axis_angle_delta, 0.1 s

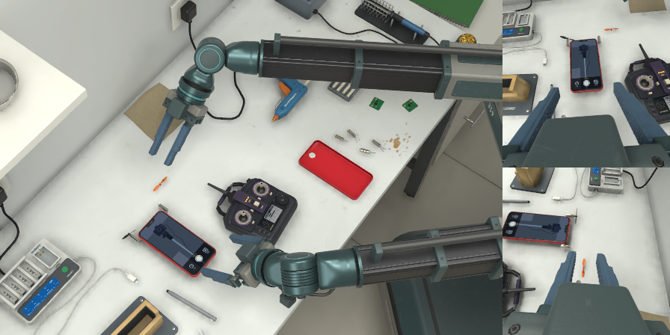R 873 -189 111, 50 50 -71, 71 -71 0, 30. L 777 57 115, 51 -51 -69, -71 -70 0, 80. Camera 862 709 1636, -10 -48 -87, -99 14 3

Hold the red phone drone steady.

right position: 0.1 0.0 -2.5; rotation: 0.71 -0.70 0.01 0.9
left position: 0.0 0.1 -2.5; rotation: -0.72 -0.70 0.00 0.9
